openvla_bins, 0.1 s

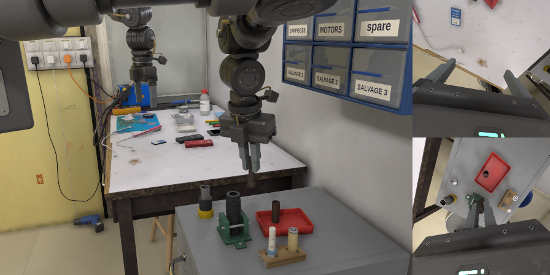R 99 60 765, 15 88 45, 82 15 -56, 13. L -206 -124 1186, 3 96 29, 55 23 -80, 110. Base. Camera 460, -3 -96 -29

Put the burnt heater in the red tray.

140 140 132 128 120 126 23 128 128 128 128 128 128 255 128 128 128
